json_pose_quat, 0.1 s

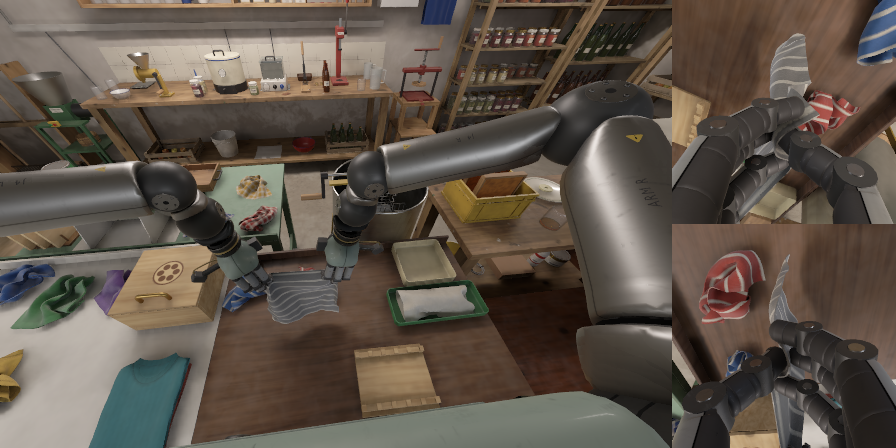R 445 -33 266, 0 20 -98, -100 0 0, 0, tips 0 -6 145, 23 -1 144, 0 11 148, -23 -2 145. L 440 151 269, -1 -21 -98, 93 37 -8, 0, tips 0 3 145, 23 4 144, 0 -13 149, -23 -1 145. Base. Camera 135 -8 780, 68 -8 -73, -11 -99 0
{"right": {"position": [0.445, -0.033, 0.266], "rotation": [0.072, -0.704, 0.703, 0.071], "gripper": 0.000, "thumb": [0.000, -0.006, 0.145], "index": [0.023, -0.001, 0.144], "middle": [0.000, 0.011, 0.148], "ring": [-0.023, -0.002, 0.145]}, "left": {"position": [0.440, 0.151, 0.269], "rotation": [0.055, 0.554, 0.826, -0.088], "gripper": 0.000, "thumb": [0.000, 0.003, 0.145], "index": [0.023, 0.004, 0.144], "middle": [0.000, -0.013, 0.149], "ring": [-0.023, -0.001, 0.145]}, "base": [0.000, 0.000, 0.000]}

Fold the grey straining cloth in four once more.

{"right": {"position": [0.446, -0.034, 0.265], "thumb": [0.000, 0.004, 0.140], "index": [0.023, 0.000, 0.144], "middle": [0.000, 0.000, 0.144], "ring": [-0.023, -0.003, 0.144]}, "left": {"position": [0.442, 0.150, 0.268], "rotation": [0.051, 0.510, 0.854, -0.090], "thumb": [0.000, -0.009, 0.140], "middle": [0.000, 0.001, 0.144], "ring": [-0.023, 0.001, 0.144]}}
